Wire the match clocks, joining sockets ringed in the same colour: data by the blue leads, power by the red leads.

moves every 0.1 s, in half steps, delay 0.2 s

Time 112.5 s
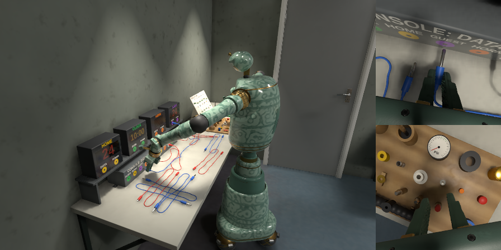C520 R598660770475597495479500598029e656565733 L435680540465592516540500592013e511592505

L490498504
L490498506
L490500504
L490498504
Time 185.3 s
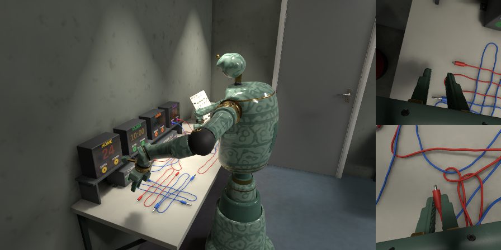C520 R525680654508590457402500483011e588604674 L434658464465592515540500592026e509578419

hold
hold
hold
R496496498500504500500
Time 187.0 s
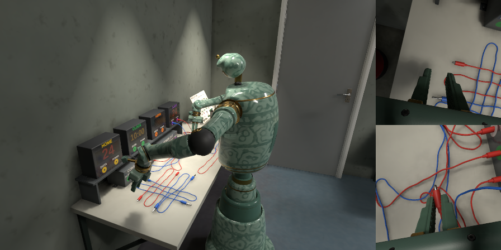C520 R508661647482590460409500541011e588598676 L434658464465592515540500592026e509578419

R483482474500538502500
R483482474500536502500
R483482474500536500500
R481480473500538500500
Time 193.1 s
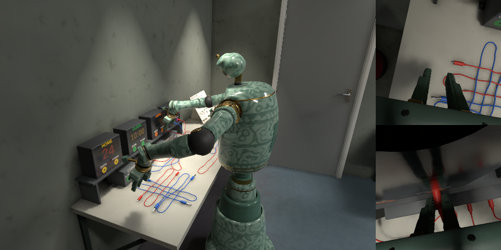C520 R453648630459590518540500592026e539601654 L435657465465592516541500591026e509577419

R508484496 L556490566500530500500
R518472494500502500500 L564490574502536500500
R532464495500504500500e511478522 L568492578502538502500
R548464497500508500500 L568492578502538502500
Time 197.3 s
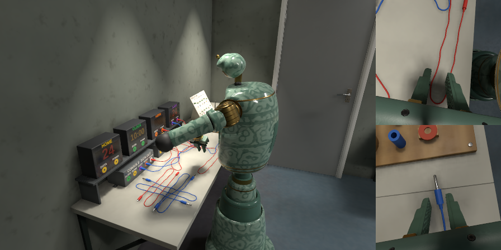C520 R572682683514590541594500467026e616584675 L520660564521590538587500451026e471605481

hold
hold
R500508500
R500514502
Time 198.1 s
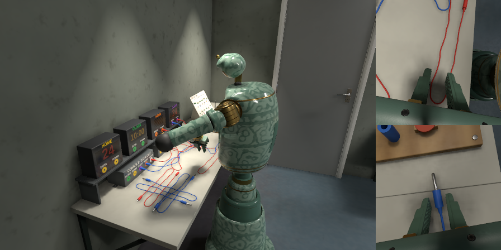C520 R572687683514590541595500467026e614587675 L520660564522590538587500451026e471605481

hold
hold
hold
R500498500
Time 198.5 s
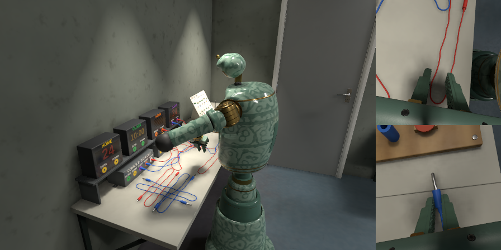C520 R572687683514590541595500467012e614587675 L520660564522590538587500451026e471605481

R500492500 L502498500
R500482500
R494470496500498500500
R486458492500496500500
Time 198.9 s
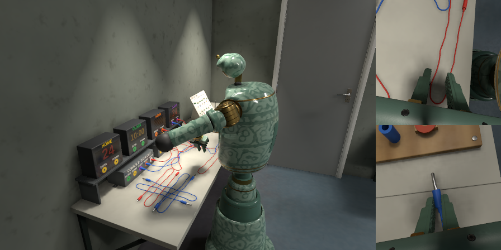C520 R572686683514590541595500467012e614587675 L520660564522590538587500451026e471605481

R470450481500490500500
R455448471500484500500
R437448458502478500500
R427450450502472500500
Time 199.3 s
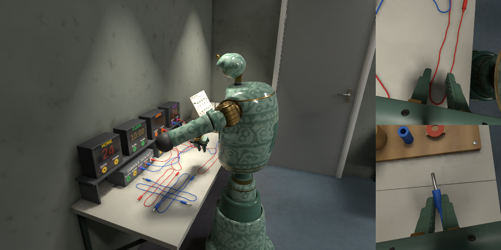C520 R567677680512590542596500473012e616583675 L520660564521590538587500451026e471605481

R421452448500470500500e454520509
R419456448500470500500e442518510
R417460444500470500500
R418464440500468500500
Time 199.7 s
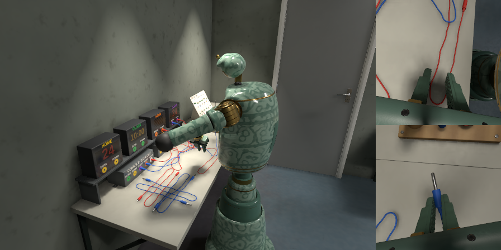C520 R552666670503590544600500493012e610586677 L520660564521590538587500451026e471605481

R418472438500468500500
R416478436500466500500
R416480434500466500500
R418480432500466500500
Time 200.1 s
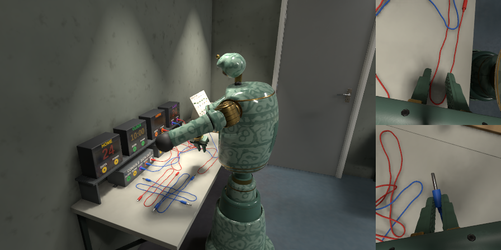C520 R534659657493590544599500516012e594591678 L520660564521590538587500451026e471605481

R418482432498466502500
R416482432498466502500
R416482432500466502500
R418482434500466500500 L502500500
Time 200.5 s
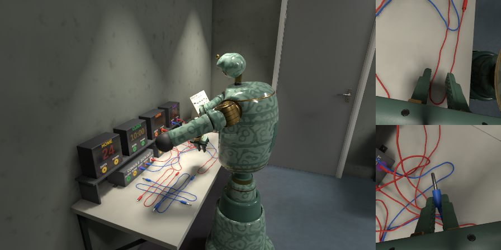C520 R516655642482590540591500541012e575596675 L520660564521590538587500451026e471605481

R416480434500464500500 L506504510
R416480434498464502500 L511508522
R416480434498466502500 L521516543
R416480438500466502500 L526522561
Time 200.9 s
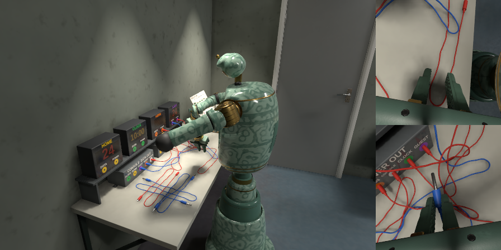C520 R498651627473590535577499563012e557598668 L521661566521590538587500451026e471606482

R414478440500466502500 L530524569
R412478442498468502500 L530524567
R411478446498470500500 L525518551
R411480452500472500500 L515510532
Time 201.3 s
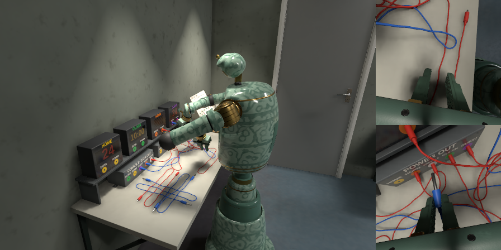C520 R479647614465590527559499580012e543599659 L526665579522590538587500451026e473611496

R417488466500476502500 L506504514
R426500482500482502500
R444512501500490502500
R460518509
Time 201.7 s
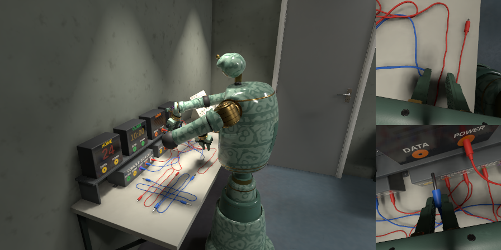C520 R461644604461590519543499590012e533599648 L529668585522590538587500451026e476613504

R476518511 L502500500
R488514508
R496508504
hold
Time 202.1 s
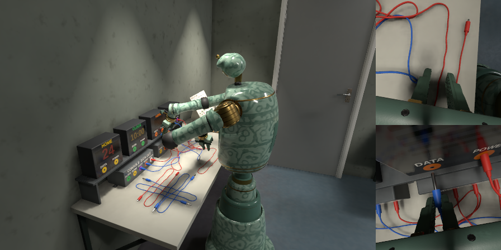C520 R453647605460590518540500592012e530601643 L529668585522590538587500451026e476614504

hold
hold
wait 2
R500498502498500496500
R496498504496498494500
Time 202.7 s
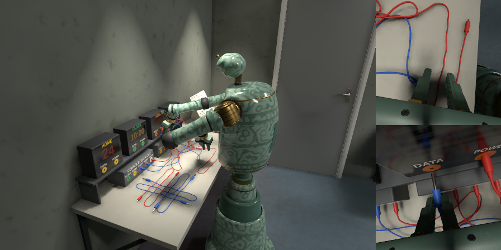C520 R453648606460590518540500591012e530601643 L529668585522590538587500451026e476614504

R494498504
R492498504500500498500
R492498504
R492498504
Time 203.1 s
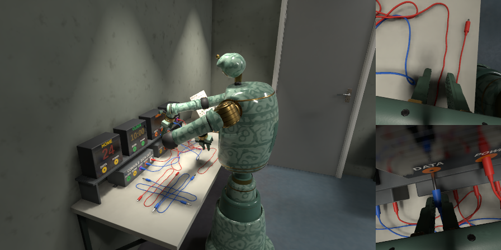C520 R452648606462591516540500592012e529601642 L529668585522590538587500451026e476614504

R490498504
R490498506
R490500506
R492500504
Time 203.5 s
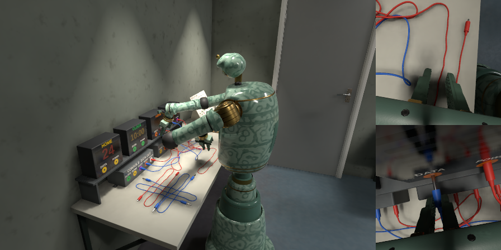C520 R450648607463591517540500592012e529601641 L529668585522590538587500451026e476614504

R492500504
R490500506
R488500508
R488500508
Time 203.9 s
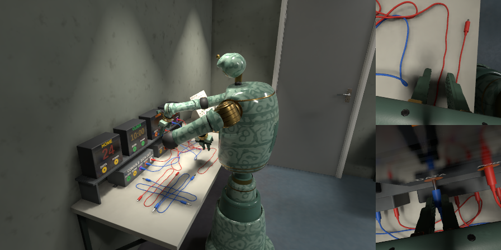C520 R448648608463592516540500592012e528600640 L529668585521590538587500451026e476614504

R488500506
R488500508
R484500510
R482500510
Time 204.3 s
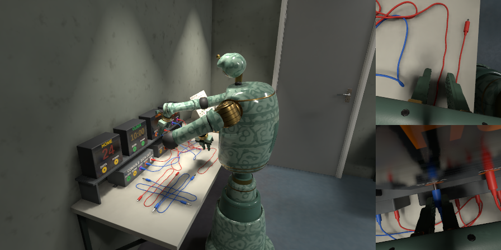C520 R447648608464592516540500592012e527600639 L529668585521590538587500451026e476614504

R480500511
R480500511
R480500511
R480500511
